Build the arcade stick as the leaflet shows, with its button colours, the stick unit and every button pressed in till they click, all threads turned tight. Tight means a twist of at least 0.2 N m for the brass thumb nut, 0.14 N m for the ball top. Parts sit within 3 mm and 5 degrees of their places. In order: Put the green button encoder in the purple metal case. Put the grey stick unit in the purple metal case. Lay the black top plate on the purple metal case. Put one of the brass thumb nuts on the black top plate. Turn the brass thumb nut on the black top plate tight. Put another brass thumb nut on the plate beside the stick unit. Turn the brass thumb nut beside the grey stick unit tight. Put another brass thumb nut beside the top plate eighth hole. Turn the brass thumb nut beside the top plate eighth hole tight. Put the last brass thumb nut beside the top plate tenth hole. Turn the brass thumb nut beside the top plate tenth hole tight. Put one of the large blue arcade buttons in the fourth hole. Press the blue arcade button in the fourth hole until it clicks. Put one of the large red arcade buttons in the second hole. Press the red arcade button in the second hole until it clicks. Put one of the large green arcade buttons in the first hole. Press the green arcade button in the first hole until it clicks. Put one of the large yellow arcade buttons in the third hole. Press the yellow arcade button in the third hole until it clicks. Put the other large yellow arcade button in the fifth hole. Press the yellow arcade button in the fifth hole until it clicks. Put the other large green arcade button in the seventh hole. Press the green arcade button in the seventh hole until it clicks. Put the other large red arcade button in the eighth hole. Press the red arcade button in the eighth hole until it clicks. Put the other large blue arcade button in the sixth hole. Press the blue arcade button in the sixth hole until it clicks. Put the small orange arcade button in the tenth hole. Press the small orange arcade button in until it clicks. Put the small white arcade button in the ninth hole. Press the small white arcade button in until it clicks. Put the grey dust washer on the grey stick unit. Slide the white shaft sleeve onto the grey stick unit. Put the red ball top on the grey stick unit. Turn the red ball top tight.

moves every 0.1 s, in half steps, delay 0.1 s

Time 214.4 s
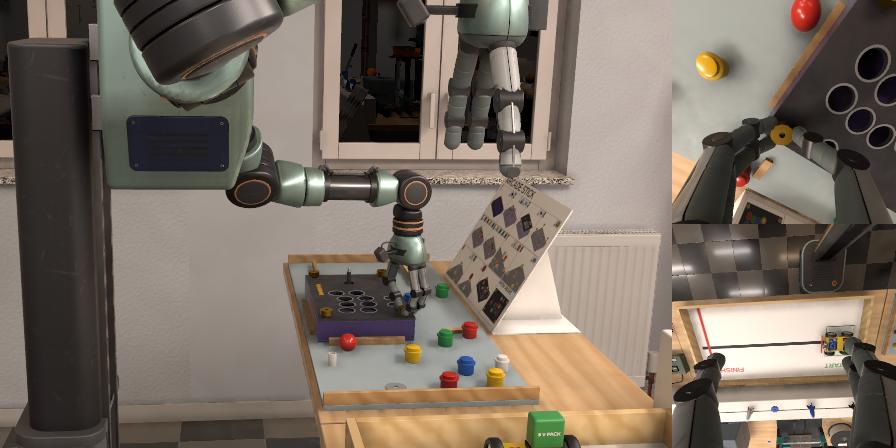C513 R534527449500600500489500599126t500425646i512574647m488574647e476497403 L537641675500600500445500583015t500516645i512485646m488485646e463572650

L503498501499624498500t500489495m500508497
L503498501499622498500
L502498499500622500500t500488495i500510496m500509497
L502498499500624500500t500487495i500511496m500511496
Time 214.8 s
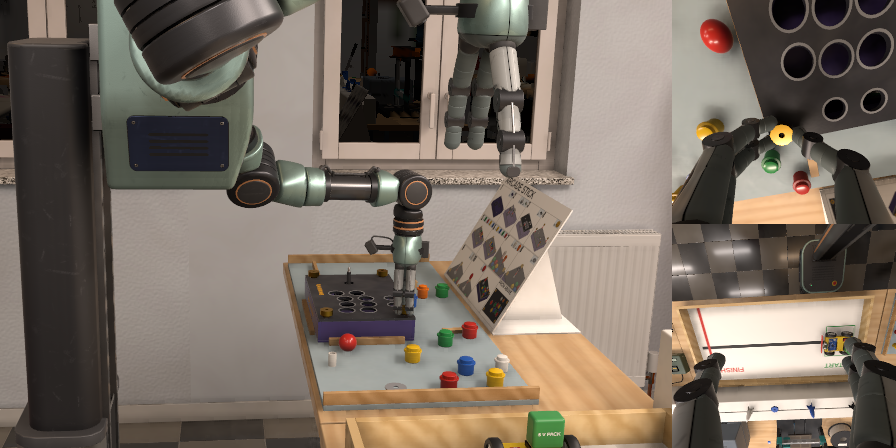C513 R535527450500600500489500599126t500425646i512574647m488574647e476497403 L538641676500600500526500596015t500516644i512485646m488484646e463571650

L501498497500620500500t500486494i500512495m500512496
L499498498500588500500
L499498498500542500500t500487495
hold
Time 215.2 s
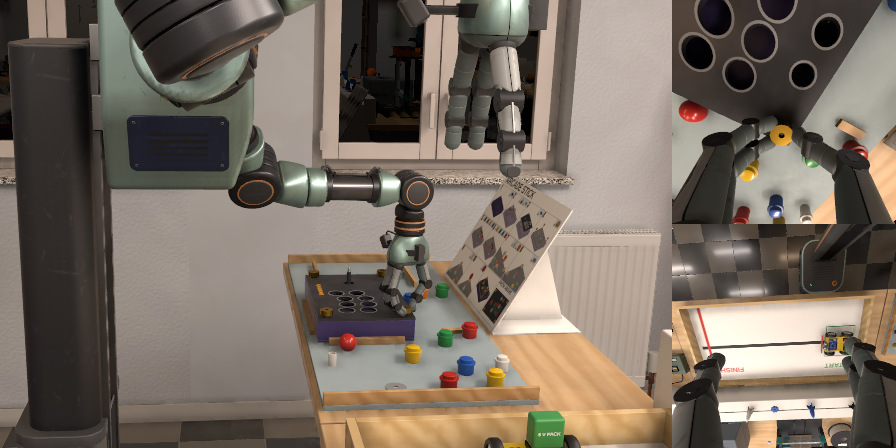C513 R535527450500600500489500599126t500425646i512574647m488574647e476497403 L538641675500600500587500549014t500516644i512485646m488484646e464572649

hold
L498496501500496500500t500488495i500510496m500510496
L498496501500492500500t500495498i500505499m500504499
L500496500500490500500t500501500i500499500m500499500
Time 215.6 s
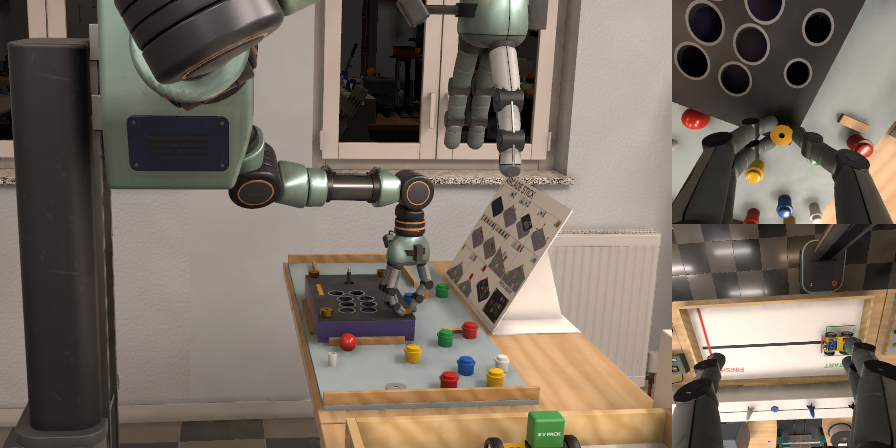C513 R534527450500600500489500599126t500425646i512574647m488574647e476497403 L538641675499600500589501546014t500516645i512485646m488484646e464572649

L500496500502482499500t500502500i500498500m500498500
L498498501502446499500t500503500i500497500m500498500
L496498500500406500500t500504500i500497500m500497500
L496498500499386498500t500505500i500495499m500496499
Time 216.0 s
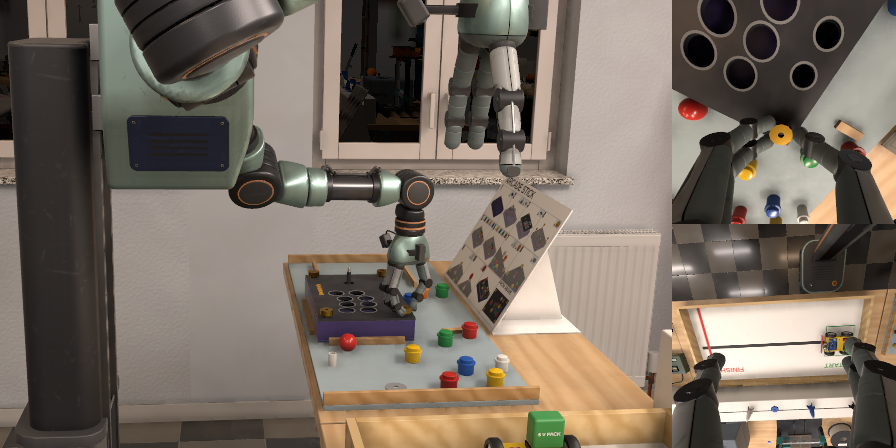C513 R535527450500600500489500599126t500425646i512574647m488574647e476497403 L538641676500600500579500562019t500518645i512482647m488481647e464572649

L496498500500378500500i500495500m500496500
L496498500500376500500i500497500
L496498500500376500500t500502500
L496500500500380500500
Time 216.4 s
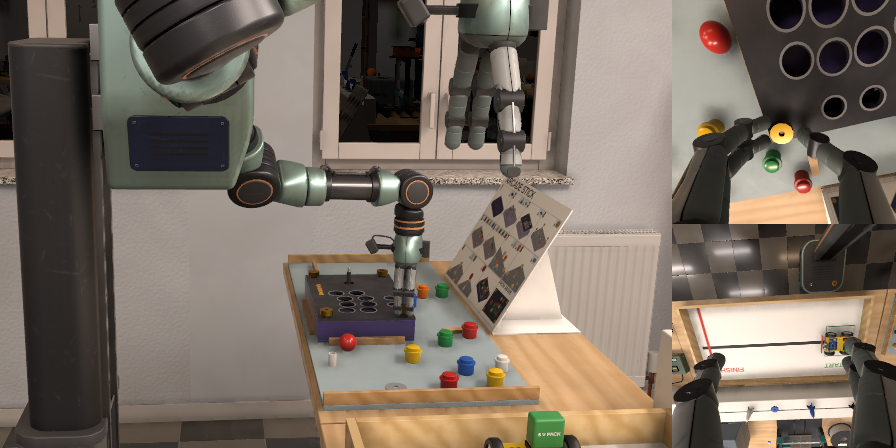C513 R535527450500600500489500599126t500425646i512574647m488574647e476497403 L538640676500600500507500600028t500523645i512477646m488477646e463571650

L496500500500378500500
L497498499500380500500
L496498497500378500500
L496498497500380500500
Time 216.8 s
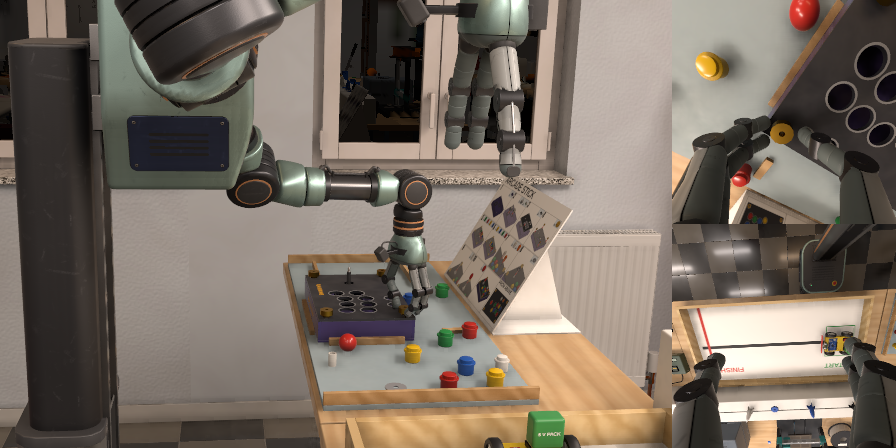C513 R535527450500600500489500599126t500425646i512574647m488574647e476497403 L537641676500600500429500571030t500524645i512477647m488477646e463571650

L496498497500376500500
L497498499500380500500
L497498499500378500500
L499498498500378500500
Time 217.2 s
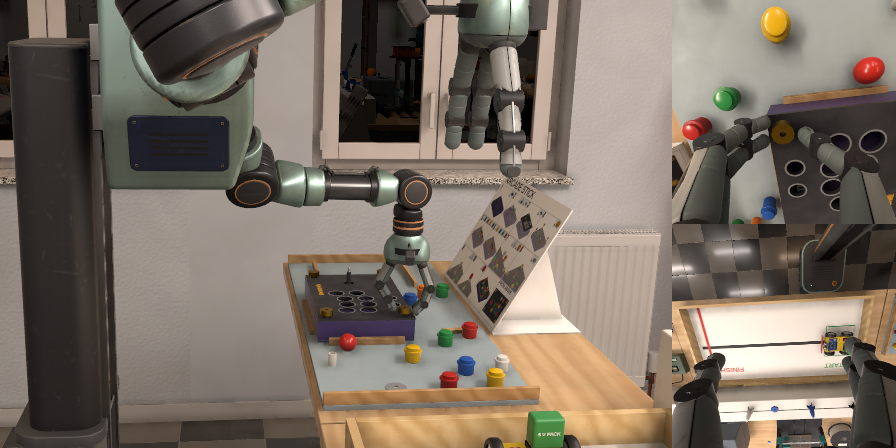C513 R535527450500600500489500599126t500425646i512574647m488574647e476497403 L537640675500600500400500494030t500524645i512477647m488477646e463572650

L499498498500378500500
L499500498500378500500
L499500498500378500500
L501498497502378499500
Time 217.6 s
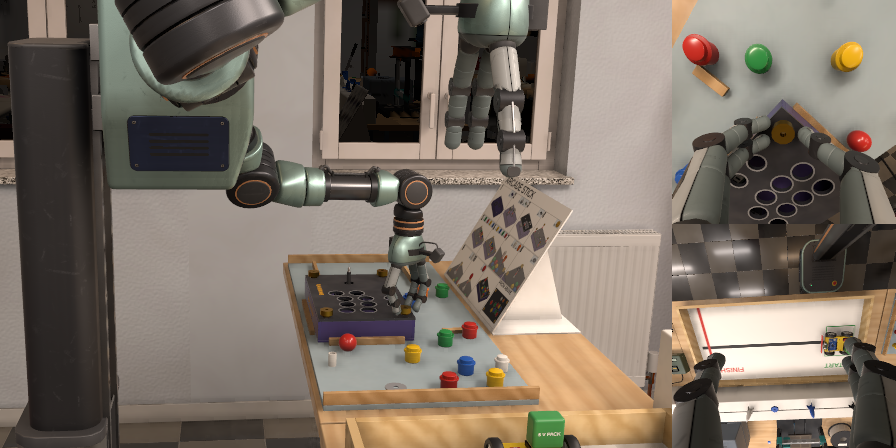C513 R535527450500600500489500599126t500425646i512574647m488574647e476497403 L537640675500600500439500421030t500524645i512477647m488477646e463572649

L500498500502380499500
L500498500500380500500
L500498500500380500500
L500498500500380500500
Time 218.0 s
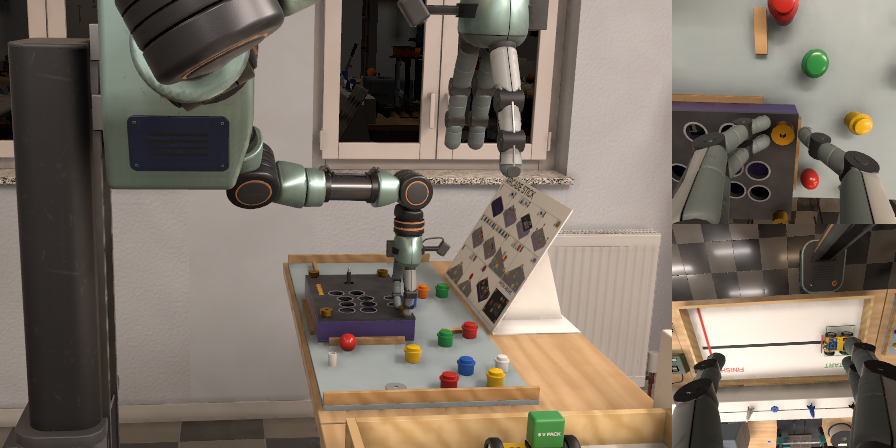C513 R535527450500600500489500599126t500425646i512574647m488574647e476497403 L538641675500600500521500402030t500524645i512477647m488477646e463572649

L498498501500380500500
L499498503500378500500
L499498503500378500500
L499498503500382500500
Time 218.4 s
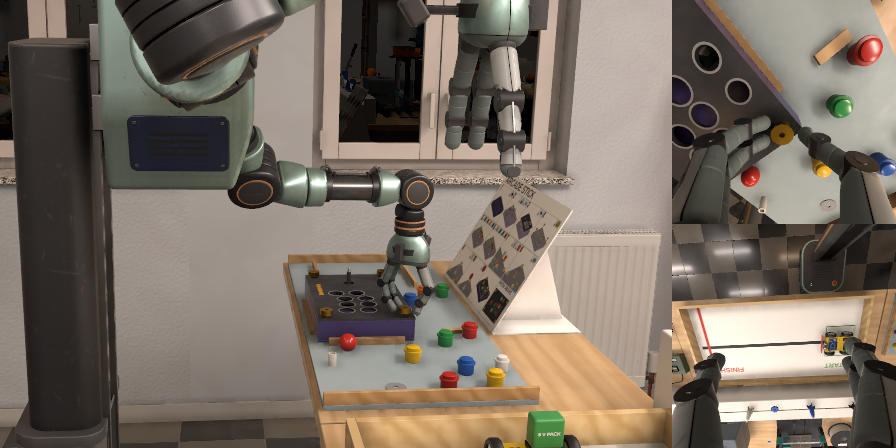C513 R535527450500600500489500599126t500425646i512574647m488574647e476497403 L538640675500600500587500452030t500524645i512477647m488477646e464572649

L498498501502410499500
L498498501502458499500
hold
hold
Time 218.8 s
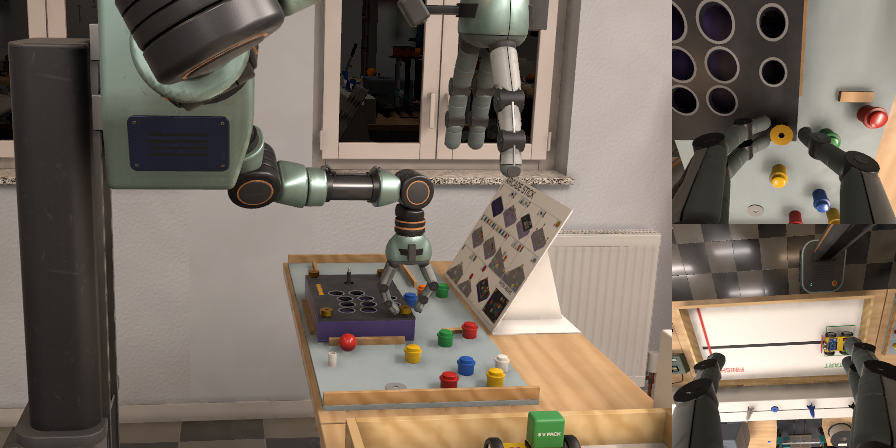C513 R535527450500600500489500599126t500425646i512574647m488574647e476497403 L538640675500600500600500509030t500524645i512477647m488477646e463572649

L499498498500506500500i500501500m500501500
L499498498500508500500t500496500i500505500m500505500
L497498499500510500500
L498498501500518500500t500496501i500505500m500505500
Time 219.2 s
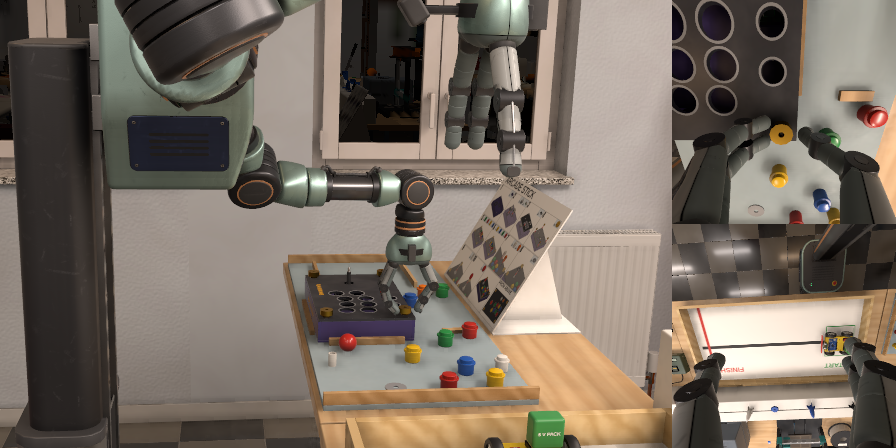C513 R535527450500600500489500599126t500425646i512574647m488574647e476497403 L538640675500600500600500507028t500524645i512478647m488478646e464572649

L497498499500554500500t500496501i500504500m500504500
L499500498500592500500t500496500
L498500496499618498500t500494497i500505498m500505498
L499498498499620498500t500486493i500512495m500511495
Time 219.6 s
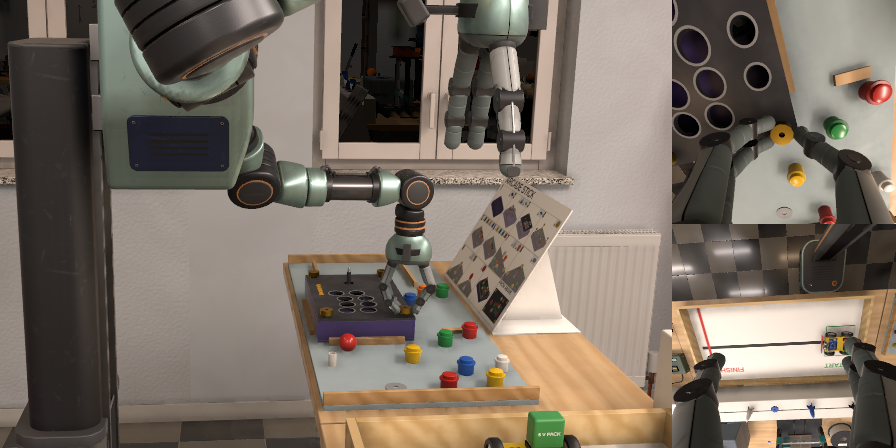C513 R534527450500600500489500599126t500425646i512574647m488574647e476497403 L538640675500600500596500471019t500518646i512483647m488483647e464572649

L497498499500624500500t500486493i500513495m500513495
L497498499500620500500t500482492i500515494m500515494
L497496499499620498500t500477488i500519492m500519492
L497496499499622498500m500519492
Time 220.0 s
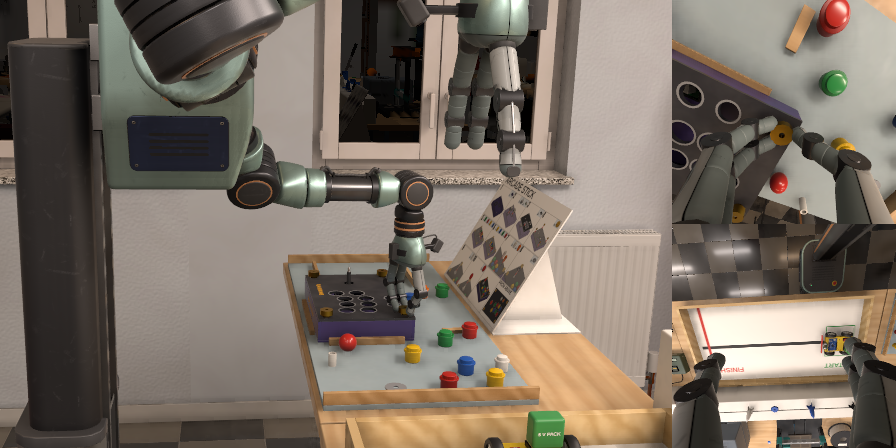C513 R535527450500600500489500599126t500425646i512574647m488574647e476497403 L538641675500600500542500409014t500516644i512485646m488485646e463572649

L497496499500622500500t500476487i500520491m500520491
L497496499500624500500t500476488i500519492m500520492
L498496501499624498500t500477489m500519492
L498496501499622498500t500478489
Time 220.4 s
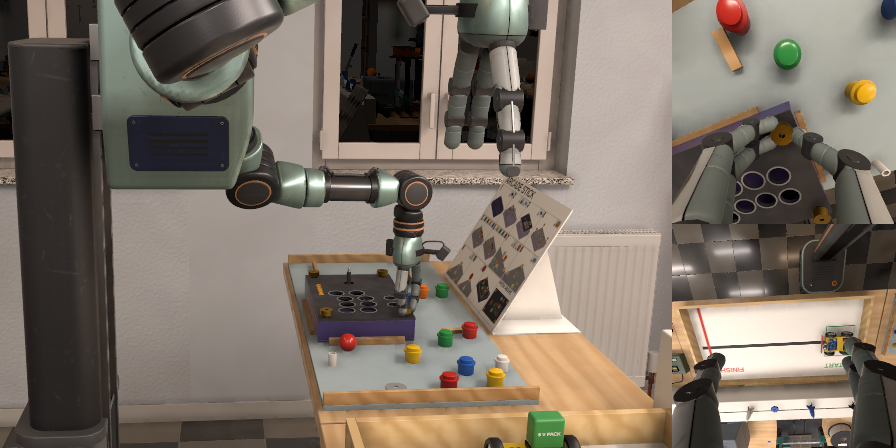C513 R535527450500600500489500599126t500425646i512574647m488574647e476497403 L537641675500600500459500409013t500516644i512486646m488485645e463572649

L498496501499622498500i500517493m500518493
L498496501500624500500t500479490m500517493
L498496501500622500500t500480491i500516494m500516494
L498496501500624500500
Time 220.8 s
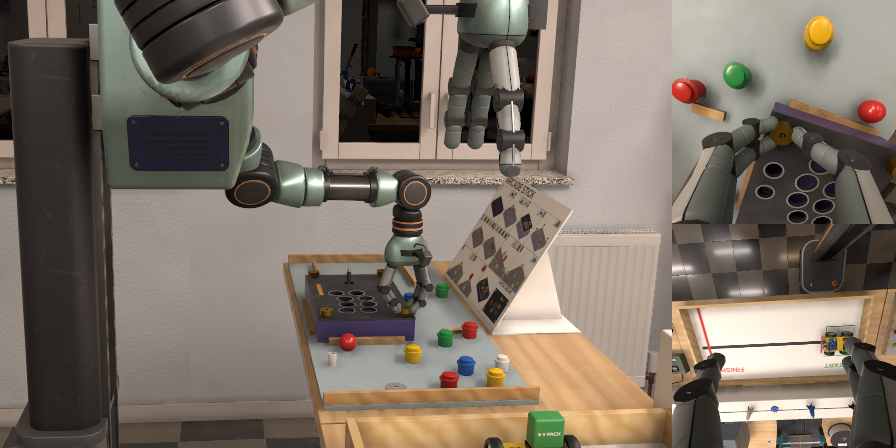C513 R534527450500600500489500599126t500425646i512574647m488574647e476497403 L537641675500600499404500471013t500516644i512486646m488485646e462572650

L498496501500622500500t500481491i500515494m500515494
L498498501500622500500t500482492i500514494m500514494
L498498501499620498500t500483493m500513495
L498498501499622498500t500484493i500513495
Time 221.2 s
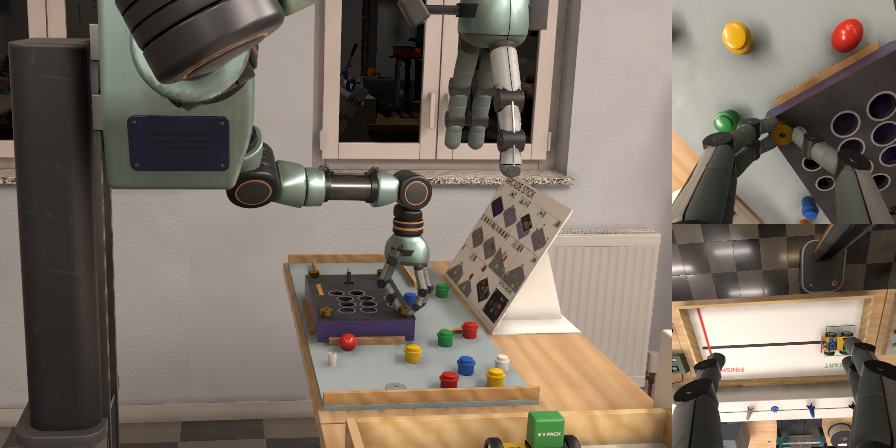C513 R535527450500600500489500599126t500425646i512574647m488574647e476497403 L537641675499600500415500553014t500516644i512486646m488485646e463572650

L499498503500624500500i500512495m500512495
L501498502500622500500
L500498500500624500500t500485494
L500498500502622499500
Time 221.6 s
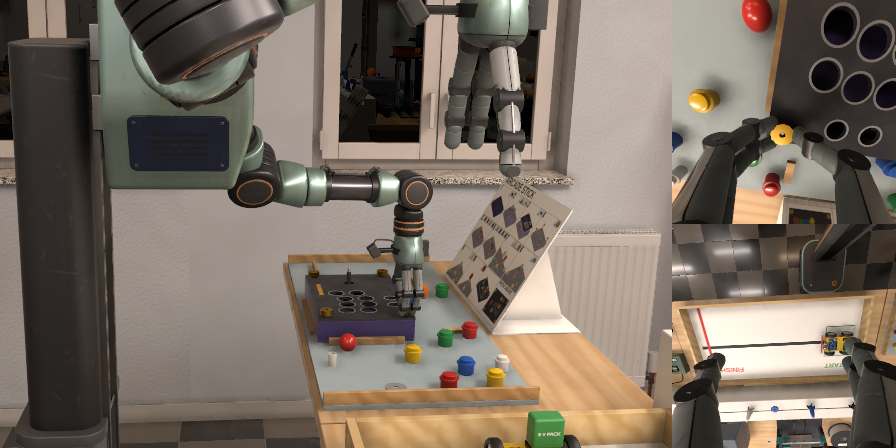C513 R535527450500600500489500599126t500425646i512574647m488574647e476497403 L537641676499600499485501599014t500516644i512485646m488485646e464571649

L500498500502622499500
L500498500499622498500
L500498500500622500500
L500498500500588500500m500512496
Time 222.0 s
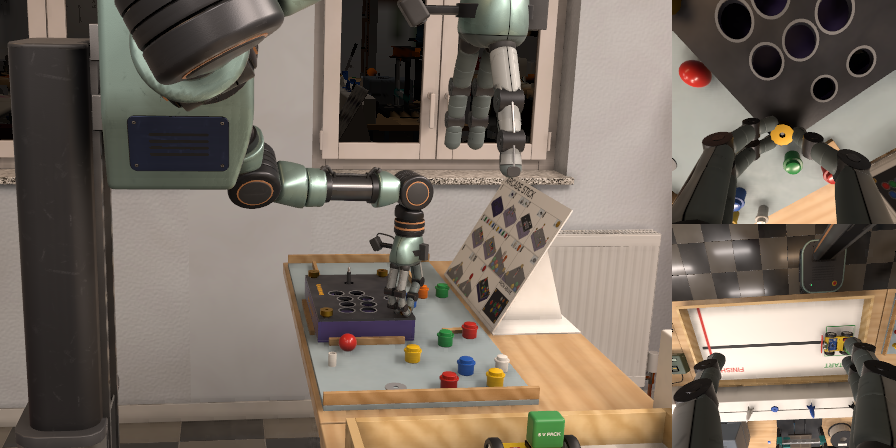C513 R535527450500600500489500599126t500425646i512574647m488574647e476497403 L538641675500600500565500576014t500516644i512485646m488485646e464572649

L500498500500542500500
Lt500489496i500509497m500509497
Lt500491497i500508497m500508497
Lt500492497i500507497m500507497
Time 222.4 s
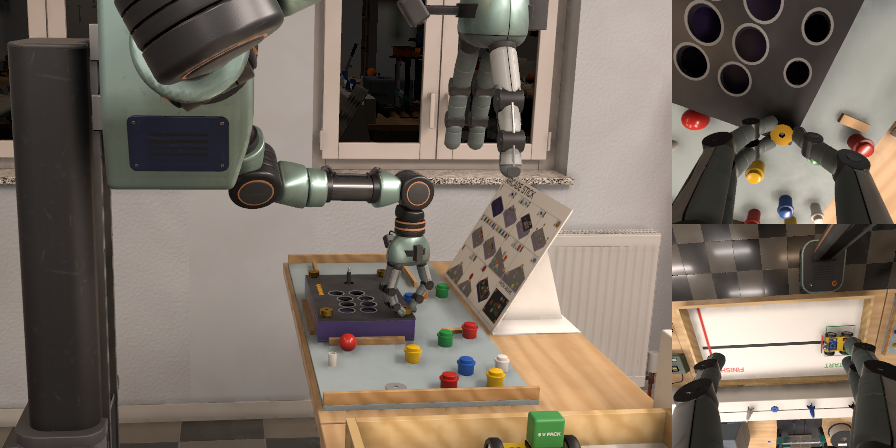C513 R535527450500600500489500599126t500425646i512574647m488574647e476497403 L538641675499600500589501545014t500516644i512485646m488485646e464572649

L498498501500496500500t500496499i500503499m500503499
L498498501499494498500t500500499i500500499m500500501
L498498501499490498500t500502500i500499500m500499500
L498498501500488500500t500503500i500498500m500498500
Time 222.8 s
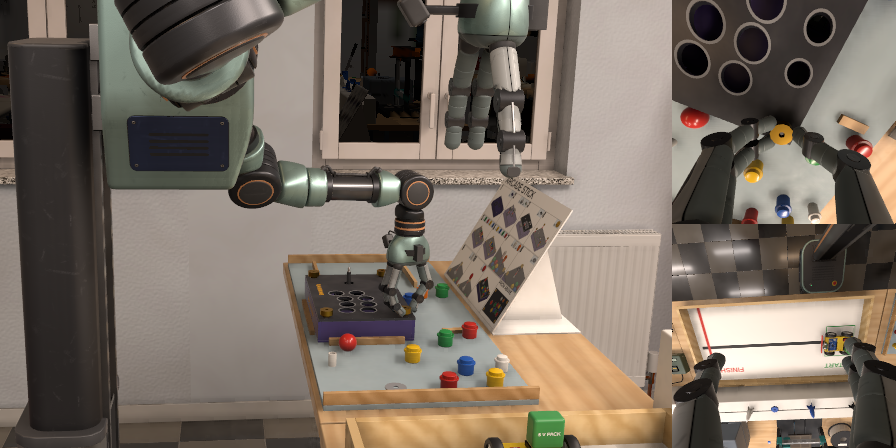C513 R535527450500600500489500599126t500425646i512574647m488574647e476497403 L538641675500600500588500547017t500517645i512484646m488483647e464572649

L498498501500458500500t500504500i500497500m500497499
L497498499500418500500t500504500i500494500m500495499
L497498499500390500500t500504501i500494500m500495500
L496498500500380500500i500495500m500497500
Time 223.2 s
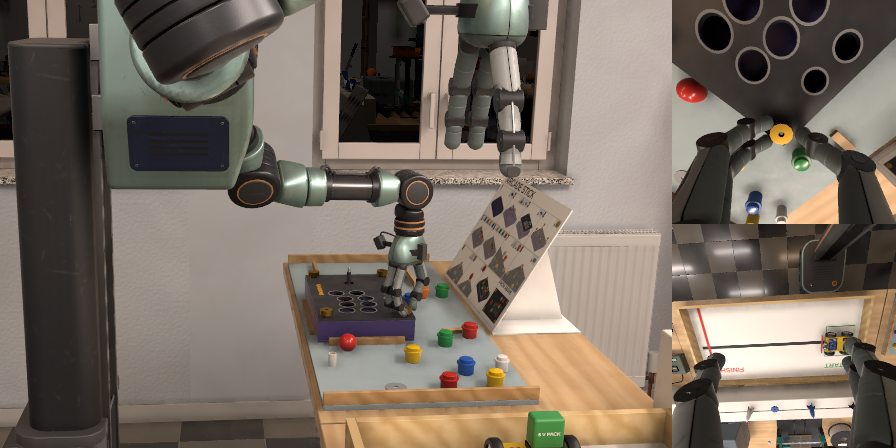C513 R535527450500600500489500599126t500425646i512574647m488574647e476497403 L538641676500600500563500577025t500521645i512479646m488479646e464572649

L496498500500376500500i500498500
L496498500500380500500t500501500
L496498500500380500500i500501500
L496500500500378500500
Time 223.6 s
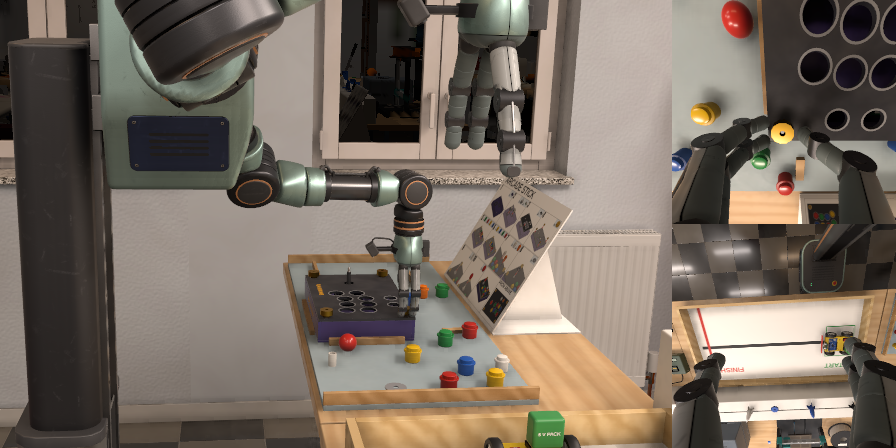C513 R535527450500600500489500599126t500425646i512574647m488574647e476497403 L538641676500600500482500598030t500523646i512476646m488477646e463571650

L496500500498378501500
L496498497498378501500
L497498499500378500500
L496498497500378500500
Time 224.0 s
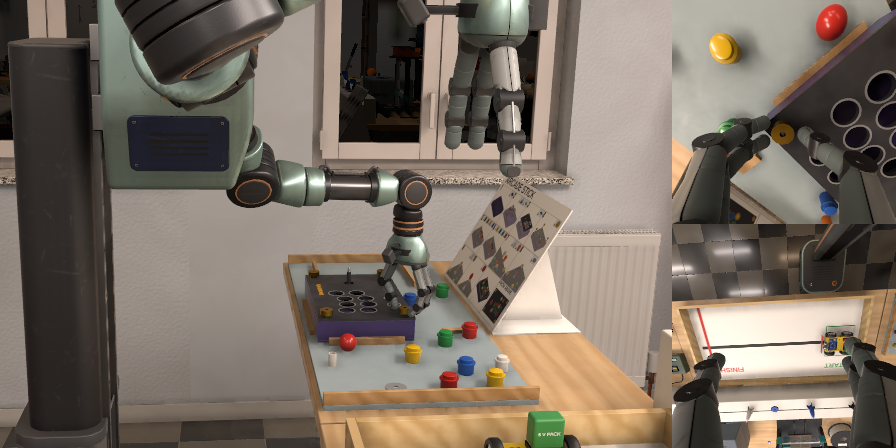C513 R535527450500600500489500599126t500425646i512574647m488574647e476497403 L537641675500600499415500552030t500524645i512477646m488477646e463571650

L496498497500376500500
L499498498500378500500
L499498498500378500500
L499498498500378500500
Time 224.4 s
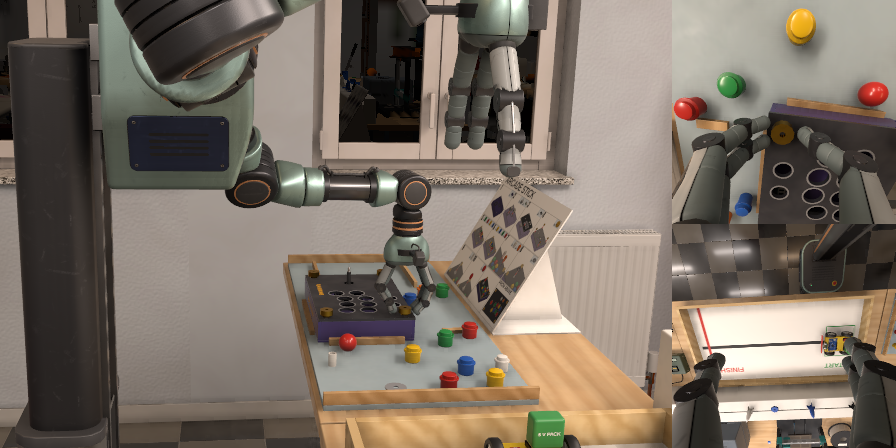C513 R535527450500600500489500599126t500425646i512574647m488574647e476497403 L537641675500600500405500469030t500524645i512477646m488477646e462572650

L499498498500378500500
L499498498500380500500
L499498498500376500500
L500498500500378500500
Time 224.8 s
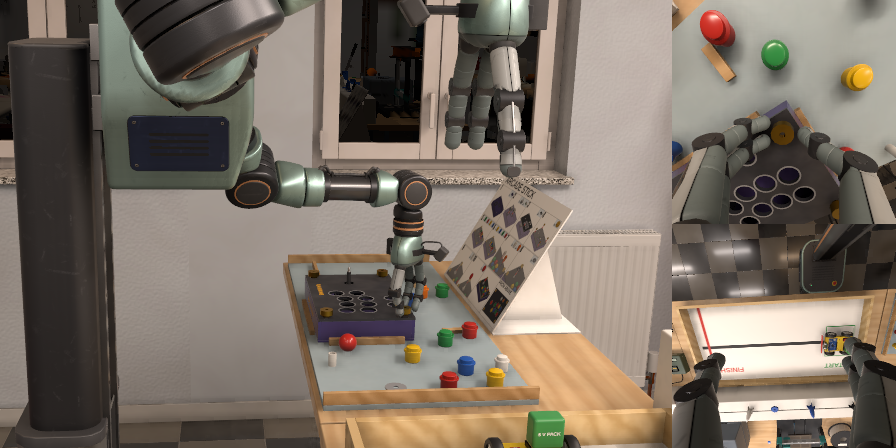C513 R535527450500600500489500599126t500425646i512574647m488574647e476497403 L537641675500600500462500408030t500524645i512477646m488477646e462572649

L500500500500380500500
L500500500500378500500
L500498500500378500500
L501498502500380500500
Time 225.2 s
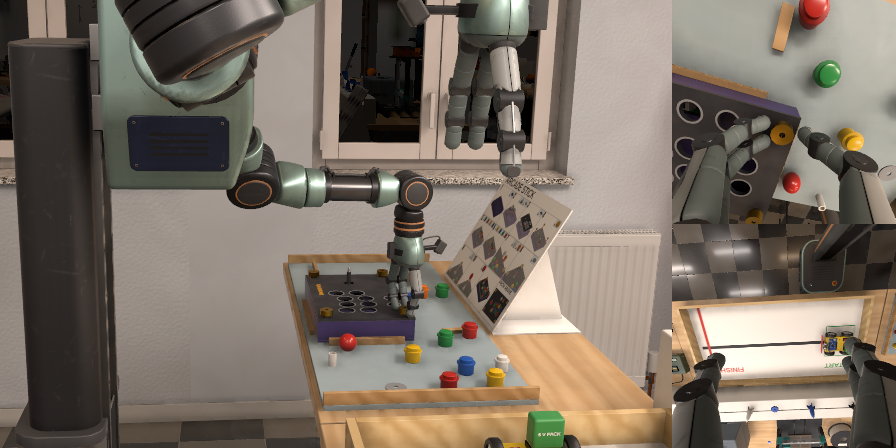C513 R535527450500600500489500599126t500425646i512574647m488574647e476497403 L538641675500600500544500410030t500524645i512477646m488477646e463572649

L501498502500378500500
L498498501500378500500
L498498501500378500500
L498498501500400500500
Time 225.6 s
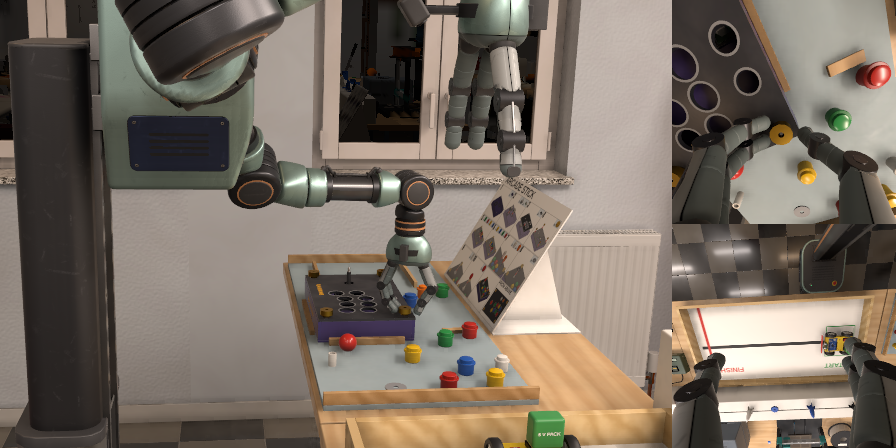C513 R535527450500600500489500599126t500425646i512574647m488574647e476497403 L538641675500600500597500475030t500524645i512477646m488477646e464572649

L498498501500446500500
L498498501500482500500
hold
hold
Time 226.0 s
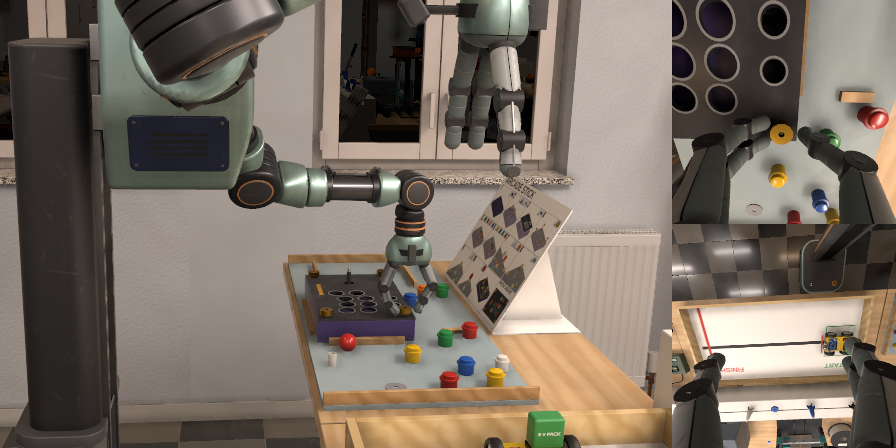C513 R535527450500600500489500599126t500425646i512574647m488574647e476497403 L538641675500600500600500510030t500524645i512477646m488477646e464572649

L497498499500504500500t500495500i500504500m500504500
L497498499500508500500
L497498499500510500500t500495500i500505500m500504500
L497498499500518500500t500496500i500505500m500504500
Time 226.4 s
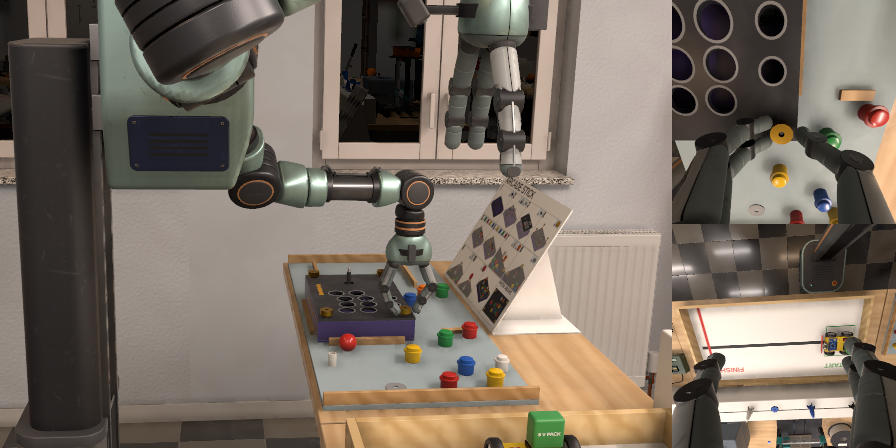C513 R535527450500600500489500599126t500425646i512574647m488574647e476497403 L538641675500600500600500506023t500520645i512480646m488480646e464572649

L497498499500554500500t500497499i500502500m500502500
L497500499500594500500t500485494i500511496m500511496
L496500497500616500500t500477488i500518492m500517493
L496498497500620500500t500475487i500519492m500519492
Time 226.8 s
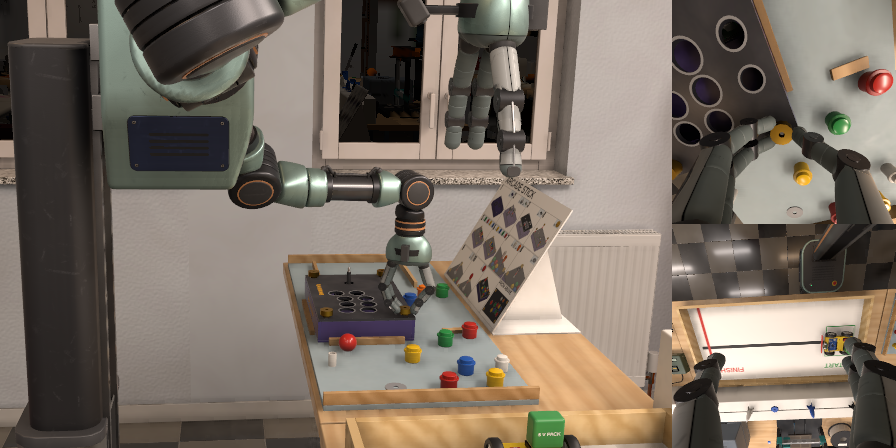C513 R535527450500600500489500599126t500425646i512574647m488574647e476497403 L538641675500600500592500461015t500516644i512484646m488484646e464572649

L496498500499620498500t500474487i500520492m500520492
L496498500499622498500t500475487i500519492
L496496500500622500500t500476488
L496498500500620500500t500477488i500517493m500518492
